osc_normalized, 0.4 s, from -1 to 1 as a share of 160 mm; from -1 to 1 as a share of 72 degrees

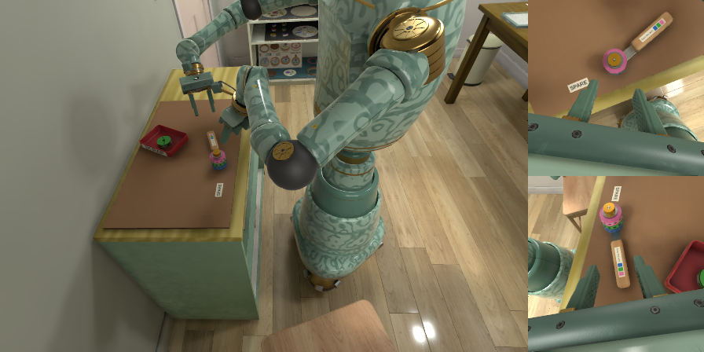R 511 -139 132, -11 70 -71, 99 16 0, 48. L 429 46 159, 38 -21 -90, -69 -71 -13, 48. Base. Camera 397 739 728, -6 -67 -74, -99 15 -6

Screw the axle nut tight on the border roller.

done
